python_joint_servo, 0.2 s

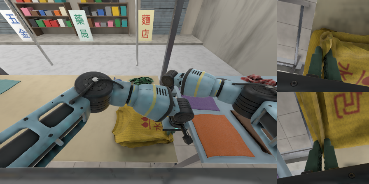R joints 99 28 -96 78 84 -79 -129, 557 -171 883, 0 -1 -100, 1 100 -1, 7. L joints 107 -17 -110 78 94 -69 94, 353 -168 883, -2 -2 -100, 0 100 -2, 6. Torso joints 469. Base. Head 0 45. Camera 154 0 1390, 71 0 -71, 0 -100 0
right.servo_j([1.730, 0.490, -1.672, 1.359, 1.458, -1.377, -2.247])
right.gripper.move(0.007)
left.servo_j([1.869, -0.296, -1.918, 1.359, 1.640, -1.213, 1.646])
left.gripper.move(0.006)
torso.move(0.469)
base.move(0.000, 0.000, 0.000)
head.move(0.000, 0.785)

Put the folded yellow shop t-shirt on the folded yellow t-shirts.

right.servo_j([1.727, 0.487, -1.674, 1.358, 1.453, -1.375, -2.245])
right.gripper.move(0.006)
left.servo_j([1.863, -0.294, -1.919, 1.363, 1.636, -1.205, 1.647])
left.gripper.move(0.004)
